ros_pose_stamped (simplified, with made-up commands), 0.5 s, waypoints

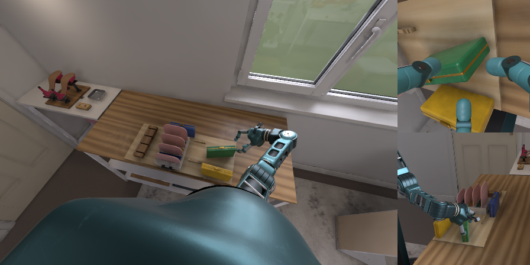R 550 8 888, -17 48 -86, -50 -79 -34, 55, tips 0 -36 152, 31 18 153, -31 18 153. Base. Camera 93 33 1593, 50 26 -83, 45 -89 0
pose: {position: {x: 0.5498, y: 0.0078, z: 0.8877}, orientation: {x: -0.935, y: 0.234, z: 0.148, w: 0.221}}
gripper: {position: 0.0553}
thumb: {thumb_x: 0.0000, thumb_y: -0.0362, thumb_z: 0.1523}
index: {index_x: 0.0311, index_y: 0.0179, index_z: 0.1525}
middle: {middle_x: -0.0310, middle_y: 0.0179, middle_z: 0.1526}
base: {forward: 0.0000, left: 0.0000, turn_left: 0.000}

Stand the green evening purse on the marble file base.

pose: {position: {x: 0.5411, y: 0.0227, z: 0.8577}, orientation: {x: -0.935, y: 0.235, z: 0.151, w: 0.218}}
gripper: {position: 0.0556}
index: {index_x: 0.0312, index_y: 0.0179, index_z: 0.1525}
middle: {middle_x: -0.0302, middle_y: 0.0177, middle_z: 0.1524}
